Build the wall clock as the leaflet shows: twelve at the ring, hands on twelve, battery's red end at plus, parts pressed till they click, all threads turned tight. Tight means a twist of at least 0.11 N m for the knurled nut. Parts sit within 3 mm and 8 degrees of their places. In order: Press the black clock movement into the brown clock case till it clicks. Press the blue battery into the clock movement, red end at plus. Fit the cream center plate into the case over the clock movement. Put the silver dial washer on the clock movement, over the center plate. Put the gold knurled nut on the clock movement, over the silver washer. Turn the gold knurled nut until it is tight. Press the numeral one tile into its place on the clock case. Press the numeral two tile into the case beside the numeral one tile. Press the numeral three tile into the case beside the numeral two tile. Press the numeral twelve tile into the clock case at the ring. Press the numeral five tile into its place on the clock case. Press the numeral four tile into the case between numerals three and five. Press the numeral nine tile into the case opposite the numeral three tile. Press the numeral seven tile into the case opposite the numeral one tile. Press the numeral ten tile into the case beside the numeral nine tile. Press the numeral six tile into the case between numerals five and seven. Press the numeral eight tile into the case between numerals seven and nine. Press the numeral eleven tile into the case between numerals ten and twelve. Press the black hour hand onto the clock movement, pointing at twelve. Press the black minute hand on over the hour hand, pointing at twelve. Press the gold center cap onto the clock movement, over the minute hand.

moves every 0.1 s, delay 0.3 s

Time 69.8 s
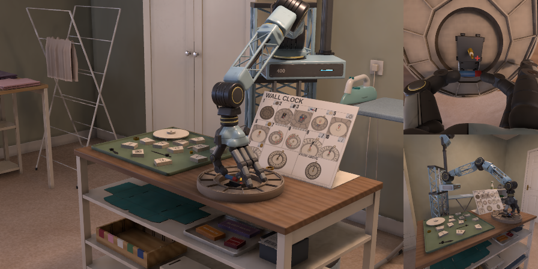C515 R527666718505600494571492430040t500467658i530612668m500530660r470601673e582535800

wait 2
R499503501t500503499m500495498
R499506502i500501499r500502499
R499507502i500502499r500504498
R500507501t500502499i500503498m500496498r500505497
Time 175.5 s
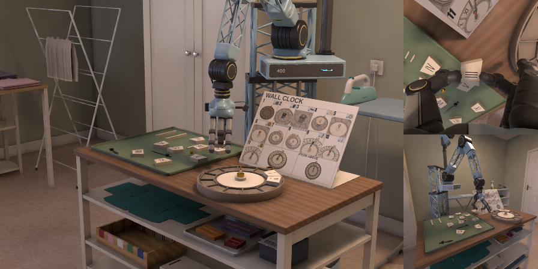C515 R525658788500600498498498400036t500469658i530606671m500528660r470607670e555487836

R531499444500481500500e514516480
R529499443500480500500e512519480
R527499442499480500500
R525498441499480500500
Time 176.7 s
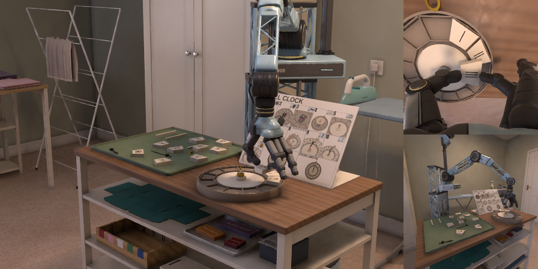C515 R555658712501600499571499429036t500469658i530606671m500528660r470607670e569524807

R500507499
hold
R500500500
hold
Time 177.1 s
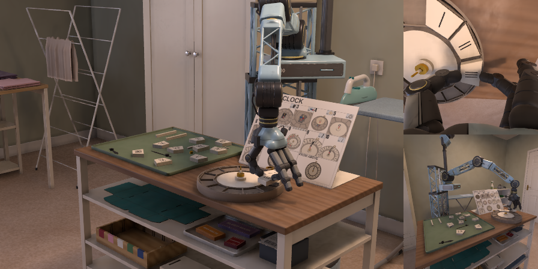C515 R556663706501600498571498430036t500469658i530606671m500528660r470607670e569532804

R500500500
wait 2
R499504501
R499507501t500502499i500501499
R499509501i500502498r500501499
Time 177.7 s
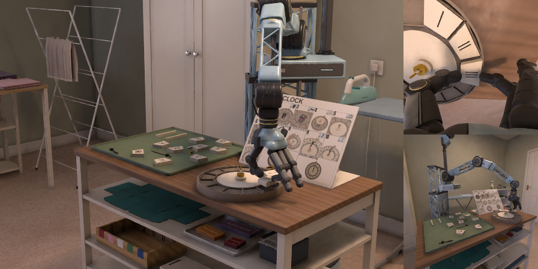C515 R556664706501600497571498430036t500469658i530606671m500528660r470607670e569531804

R500508500i500504498m500497499r500502498
R500509500i500504497r500504497
R500509500i500504498
R500509501i500503498r500504498
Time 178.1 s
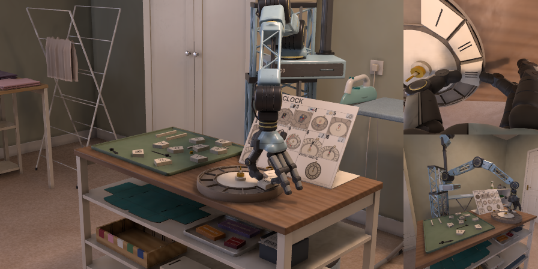C515 R555667707501600498571498430036t500469658i530608669m500528660r470608670e569534803

R500511501i500503498r500503498
R500513501501500500500i500502498
R500514501
Rt500502501i500502499r500502499
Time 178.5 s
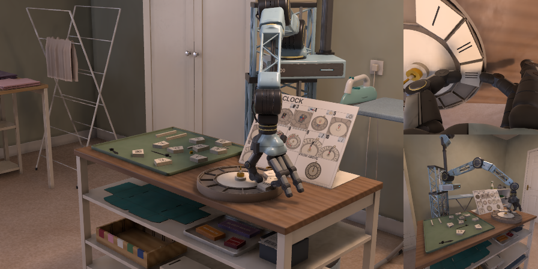C515 R555669706501600497571497430036t500469657i530612667m500529659r470612667e569535803

hold
hold
R500506501t500501501m500498501
R500501501t500500499i500499500m500499500r500499501
R500497501t500499500m500501500
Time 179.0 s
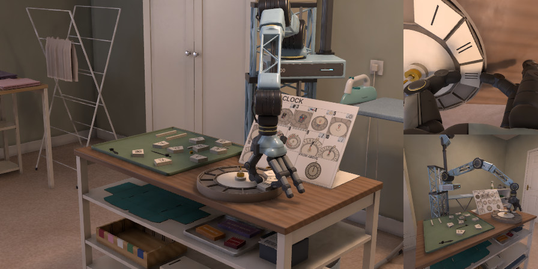C515 R555670706501600497571497430037t500468656i530615665m500529658r470615665e569536803

R500494501
R500490500t500498500m500502500r500500499
R500486500i500503498r500502498
R499481502500501500500t500497501i500507495m500503501r500507494
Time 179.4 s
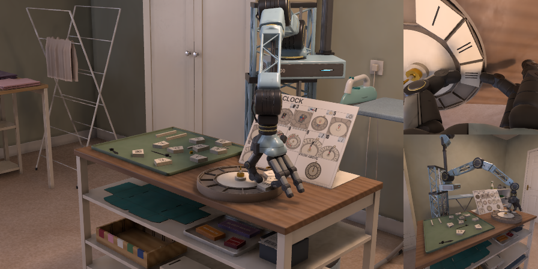C515 R555668707501600498571498430038t500468656i530613666m500529658r470614666e569535803

R497476508500503500500i500509494r500509493
R490473523500512500500i500508494m500502501r500508494
R483476539500522500500t500499501i500505496m500501501r500505496
R478485549500532500500i500502498m500501501
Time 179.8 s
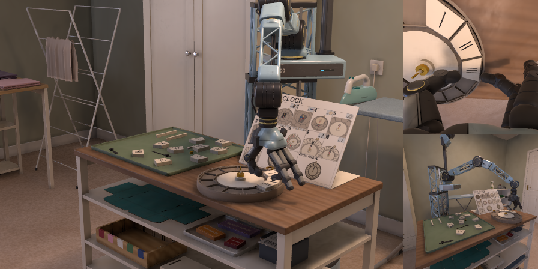C515 R555660708501600498570498428042t500466657i530619662m500531659r470619662e569528805

R477495552501539500500r500501499
R478501552501541499500
R477502552501541500500i500503497
R476502553501541500500
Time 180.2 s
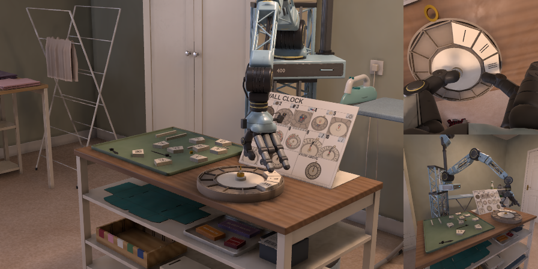C515 R546654728500600497531497405045t500465658i530622659m500533660r470623659e569509814

R478503553501541500500
R478503552501541500500
R477503552501541500500i500505496
R477503552501541500500
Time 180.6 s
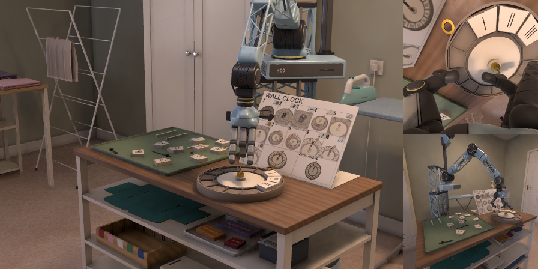C515 R536655751499600497469497405045t500465658i530621660m500533660r470623659e570498820

R477503552501541500500i500503497
R478503552501541500500
R477503552501541500500
R477503553501541500500
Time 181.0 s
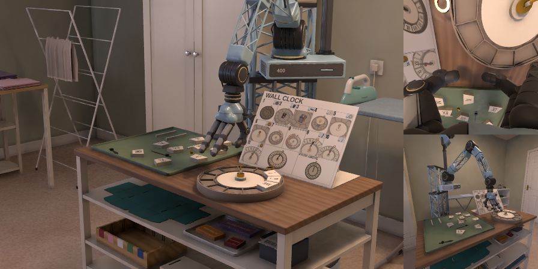C515 R527657773498600499419498442045t500465658i530625656m500533660r470623659e570492824

R477503553501541500500e496496505
R477502552500540501500
R478503551500540501500
R477503553501541500500
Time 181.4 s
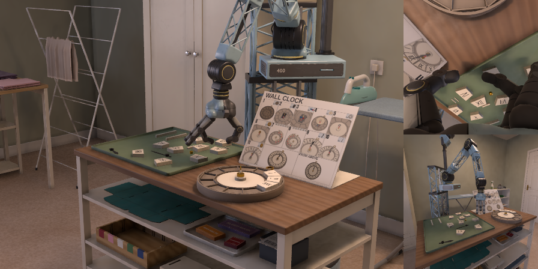C515 R517658797499600500400499502045t500465658i530625656m500533660r470623659e567489828

R476504553501539500500
R477508552501531500500
R479513550501521500500
R484517536500511500500
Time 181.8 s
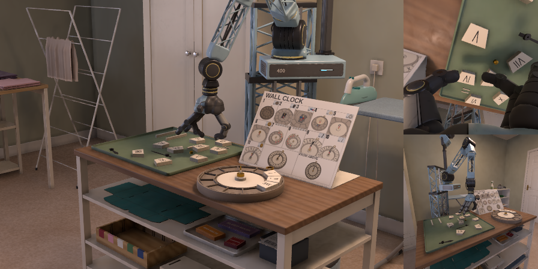C515 R507659820499600501419498559045t500465658i530625656m500533660r470623659e561488832

R492518519
R498513507
R500507502
R500502500
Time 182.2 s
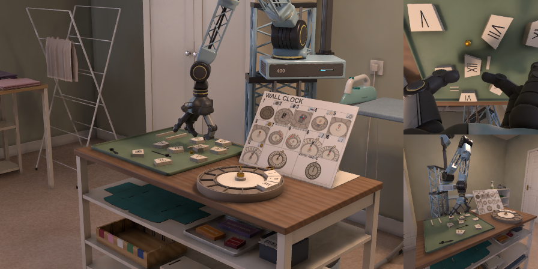C515 R500666835499600501433499575045t500465658i530625656m500533660r470623659e547491836

hold
R500500500
hold
hold
R500506500
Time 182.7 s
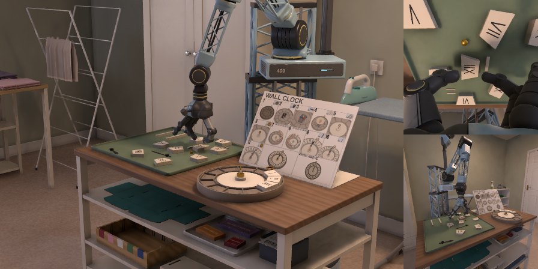C515 R500668836499600502433498574045t500465658i530625656m500533660r470623659e546492836

R500511499500499500500
R499512499
R500510500m500498500
R500507500t500499501i500499501m500499500
R500504500i500496504m500498499r500500499
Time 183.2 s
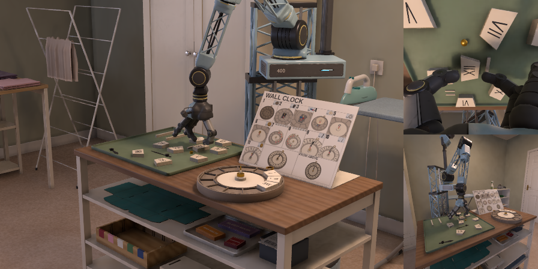C515 R500671836499600502433498574045t500465658i530625656m500533660r470623659e543495836

R500502500t500499500i500500501m500499500r500502498
Rt500499500
Rt500501500i500499500m500498500r500503498
Rt500500499i500501499m500499501r500504496
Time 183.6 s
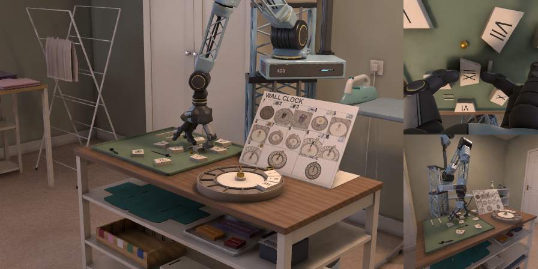C515 R500674836499600502432498574044t500464658i530624658m500531660r470621660e541497836

Rt500504500m500496501
Rm500495501
Rm500495500
Rt500505500m500494500
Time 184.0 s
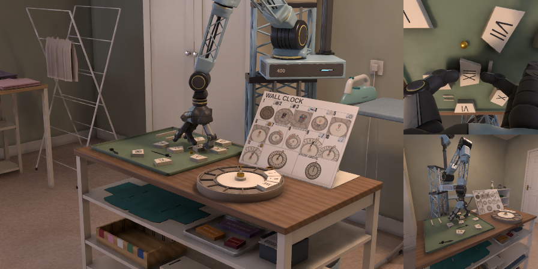C515 R500674836499600502432498574043t500464658i530621660m500530660r470623659e541497836

Rt500501500m500499500
Rt500502499i500500499m500497498r500497503
Ri500499501r500495504
Ri500498502r500494505
Rr500494505
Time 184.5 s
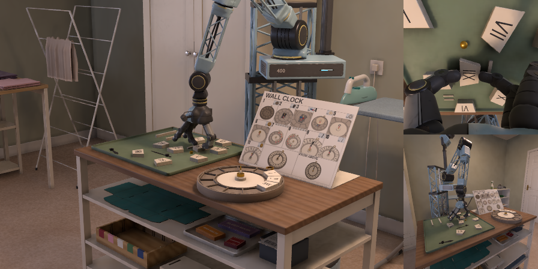C515 R500674836499600502432498574036t500467659i530623659m500526661r470625657e541497836

R500499500
Ri500499501r500496503
R500498500
hold
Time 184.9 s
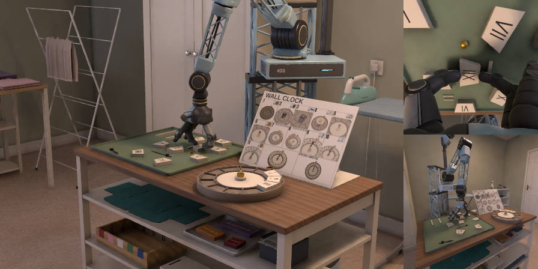C515 R500674836499600502432498574036t500467658i530620661m500526660r470618662e541497836

hold
hold
R501497500t500503499i500499501m500496499r500498501
R501493500i500497502r500495503
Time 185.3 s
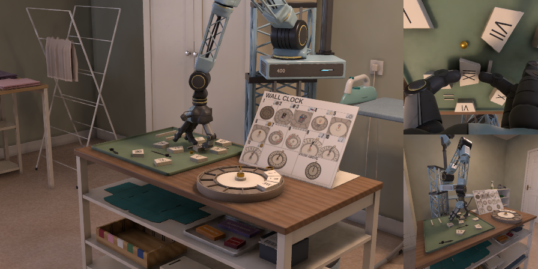C515 R500673836499600502432498574036t500467658i530619662m500526660r470615665e542496836

R500484500i500496503m500495499r500494504
R501475498500498500500
R506464491500493500500i500495504m500495498r500496503
R512458482501487500500t500504499i500495504r500496503
R520463468501480500500
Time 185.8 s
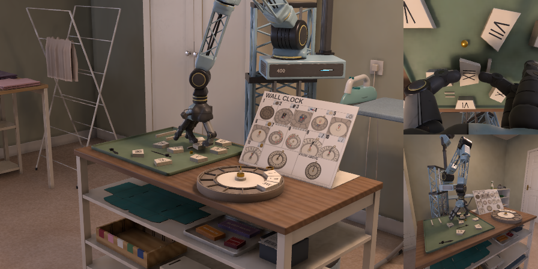C515 R500668836499600502432498573035t500467658i530616664m500526661r470610667e546491837

R527473457501475500500i500500499
R531484450501473500500
R533492447500473500500
R534495446500473499500
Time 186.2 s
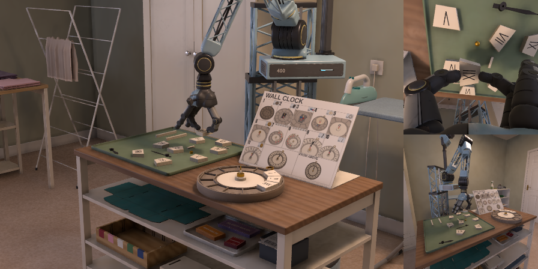C515 R506652825498600501417498556035t500467658i530612668m500526661r470606670e564482837

R533496447500473499500
R533496448500473500500
R533495448500473500500
R533495448500474500500
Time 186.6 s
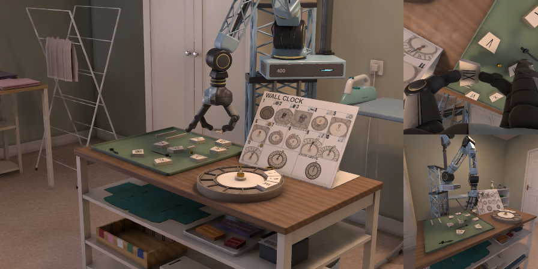C515 R520649802498600501402498518035t500468659i530608670m500526661r470606671e576482832

R533495447499474500500
R533495447499473499500
R533496448500473499500
R532503449500474500500
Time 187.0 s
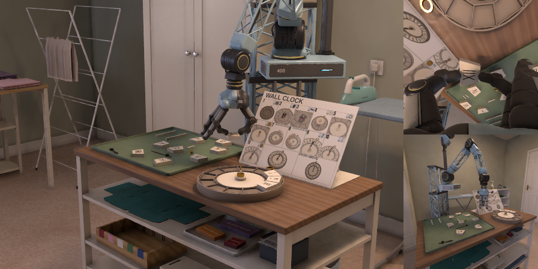C515 R535647779497600501403498477035t500468659i530608670m500526661r470606671e585485827

R531512451499476500500
R524527462499481499500
R515538475499488499500
R507536488499495500500
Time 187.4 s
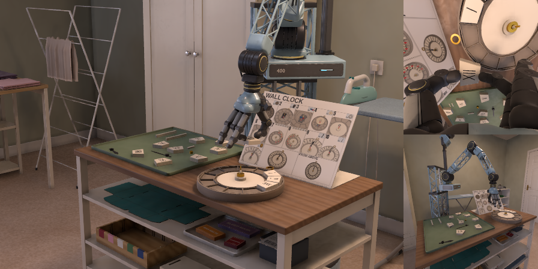C515 R549647756497600500420498440035t500468659i530608670m500526661r470606671e590492821

R502525496
R501514500
R499506501
R499503501
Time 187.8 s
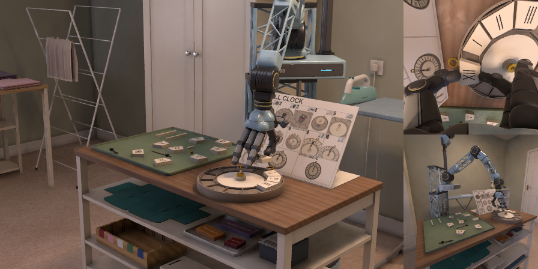C515 R555661747498600500430499428035t500468659i530608670m500526661r470606671e589503813

hold
hold
hold
hold
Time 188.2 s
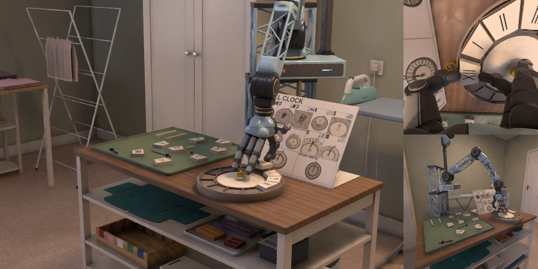C515 R555664747498600499430498429035t500468659i530608670m500526661r470606671e588504812

R501505499t500503498m500496498
R502509499i500507495r500502499
R502510499i500508494m500496499r500503498
R500508499i500508494m500496499r500504497
R500508500t500502499i500507495r500504497
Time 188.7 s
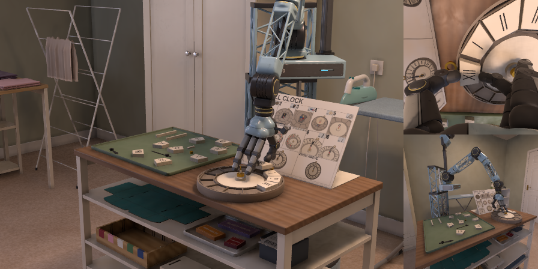C515 R555665747498600499430498429035t500468658i530608670m500526661r470606671e588506811

R500509500r500504497
R500509500i500506495m500497499r500503498
R500512501r500503498
R500514501
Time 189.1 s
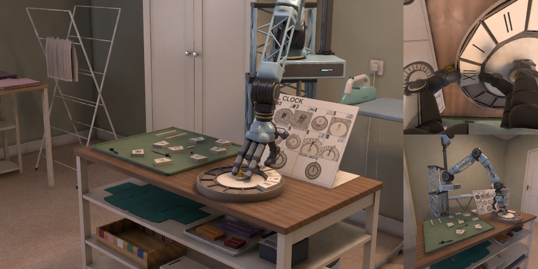C515 R555669746498600499430498429036t500467658i530613667m500526660r470610668e588508810

R500515501r500502499
Ri500505496m500496501
hold
Rr500501499
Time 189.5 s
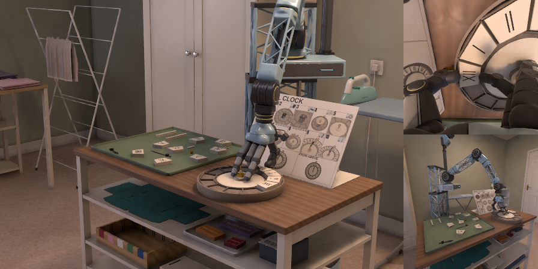C515 R555670746498600498429497429037t500467656i530614666m500527658r470613666e588509810

hold
Rt500502501i500503498m500497501
R500506501t500501501i500501500m500499501r500501500
R500501501t500499500i500499500m500500501r500500501
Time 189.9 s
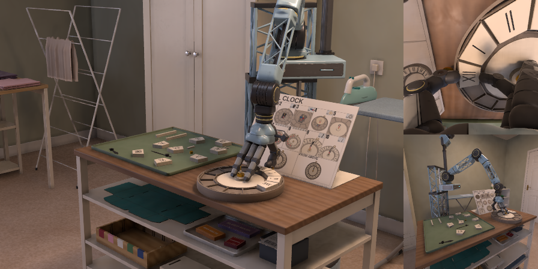C515 R555670746498600498429497429037t500467656i530616665m500527657r470614665e587509810

R500497500
R500494500t500498500m500501500
R501490500i500503498m500501500r500496502
R500487501t500499500i500506496m500502500r500501499e504491504
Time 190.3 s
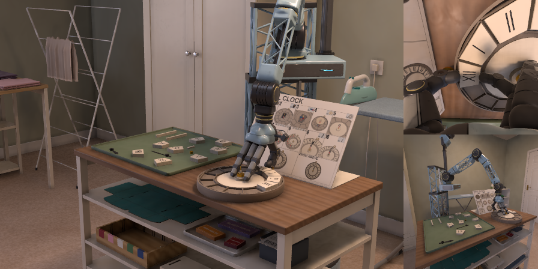C515 R555669746498600499429498429038t500466656i530613667m500527658r470615665e588509810

R496483501t500500501i500510492m500504501r500505495e503489506
R490481503i500510492r500510492e498487508
R475484508t500500502i500509492m500504502r500509492
R459490513500500500500i500508493r500507494
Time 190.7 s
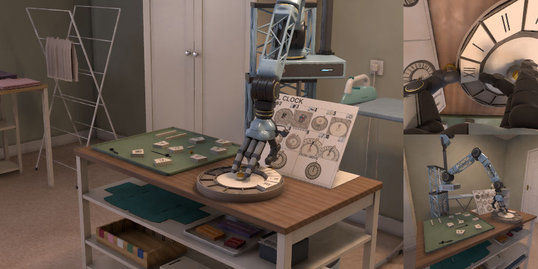C515 R555664746498600499430498429041t500465656i530614666m500529658r470614666e589505812

R450498520
R449503528r500503498
R452505535i500505496
R455505540
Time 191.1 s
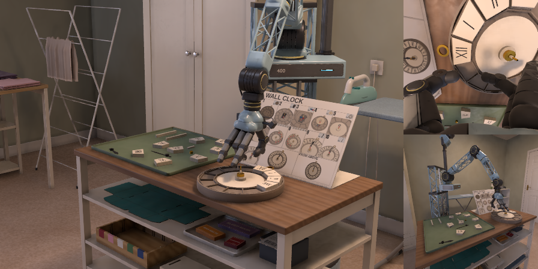C515 R539659752498600499430497429044t500465658i530620661m500532660r470623658e579501816

R459505545
R462505547499499501500i500501499
R463505548
R464506548
